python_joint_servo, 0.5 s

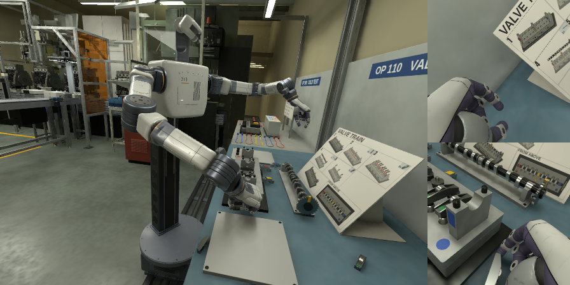R joints 69 30 -90 48 130 -59 -50, 624 -159 891, -34 24 -91, 56 83 0, 34, tips 15 12 124, 15 78 125, 7 44 66, -9 40 58, -21 40 53. L joints 74 78 -69 110 60 -72 52, 545 420 1103, 0 0 -100, -95 -30 0, 0, tips 16 -48 121, 21 -80 125, 6 -43 74, -10 -40 66, -22 -39 59. Torso joints 781. Base. Camera 939 -646 1270, -67 69 -28, 71 71 7
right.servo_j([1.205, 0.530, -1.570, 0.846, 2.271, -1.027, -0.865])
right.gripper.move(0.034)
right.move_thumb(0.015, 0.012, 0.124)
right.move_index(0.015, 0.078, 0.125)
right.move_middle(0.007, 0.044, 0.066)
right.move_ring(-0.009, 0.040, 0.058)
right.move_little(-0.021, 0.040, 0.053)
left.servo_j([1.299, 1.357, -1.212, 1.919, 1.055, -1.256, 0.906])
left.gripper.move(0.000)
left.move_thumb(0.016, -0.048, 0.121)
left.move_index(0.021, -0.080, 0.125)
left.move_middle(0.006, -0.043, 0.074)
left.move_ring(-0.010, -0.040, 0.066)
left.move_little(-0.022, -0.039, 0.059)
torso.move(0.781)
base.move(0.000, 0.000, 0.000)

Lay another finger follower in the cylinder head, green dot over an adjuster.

right.servo_j([1.410, 0.711, -1.863, 1.374, 1.755, -0.518, -0.539])
right.gripper.move(0.019)
right.move_thumb(0.015, 0.027, 0.123)
right.move_index(0.016, 0.062, 0.123)
right.move_middle(0.007, 0.045, 0.063)
right.move_ring(-0.010, 0.042, 0.057)
right.move_little(-0.021, 0.041, 0.052)
left.servo_j([1.299, 1.357, -1.212, 1.918, 1.055, -1.256, 0.905])
left.move_index(0.021, -0.081, 0.125)
left.move_middle(0.006, -0.043, 0.075)
left.move_little(-0.021, -0.039, 0.059)
